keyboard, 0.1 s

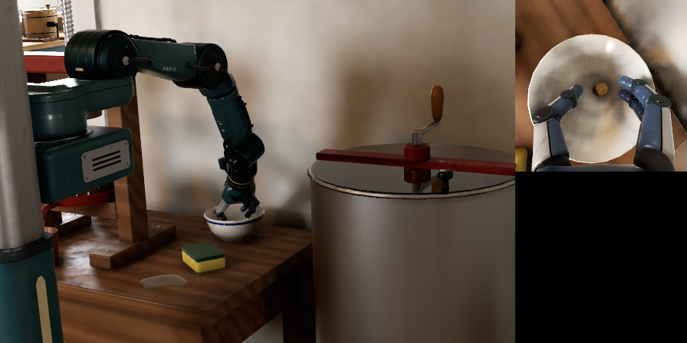R -81 573 1889, -14 79 60, 87 -19 46, 42, tips 0 -29 122, 10 27 123, -10 28 124. Camera 626, -1 24 97, 100 5 0

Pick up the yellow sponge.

> a2 r16 s8 j1 z46 thumb 0 -6 0 index 0 8 0 middle 0 8 -1
